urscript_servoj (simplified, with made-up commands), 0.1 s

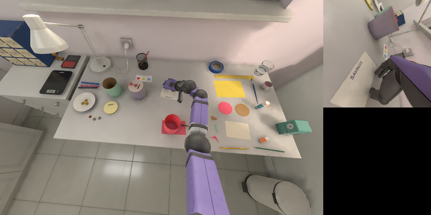R joints 37 43 48 -55 -45 -34, 640 -256 15, 32 -26 -91, 71 71 5, 38, tips 12 22 121, 20 75 123, 4 74 123, -13 75 120, -28 77 107. Torso joints 174. Base. Camera 254 -24 694, 36 -16 -92, -40 -92 0
servoj([0.6375, 0.7544, 0.8379, -0.9584, -0.7866, -0.5913])
rq_move(152)
set_thumb([0.012, 0.022, 0.121])
set_index([0.020, 0.075, 0.123])
set_middle([0.004, 0.074, 0.123])
set_ring([-0.013, 0.075, 0.120])
set_little([-0.028, 0.077, 0.107])
set_torso([0.174])
set_base([0.000, 0.000, 0.0000])

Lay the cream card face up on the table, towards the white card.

servoj([0.6492, 0.7606, 0.8278, -1.0430, -0.7890, -0.5871])
rq_move(150)
set_thumb([0.015, 0.021, 0.121])
set_index([0.021, 0.075, 0.123])
set_middle([0.004, 0.075, 0.123])
set_little([-0.027, 0.078, 0.107])
set_base([0.000, 0.000, -0.0001])
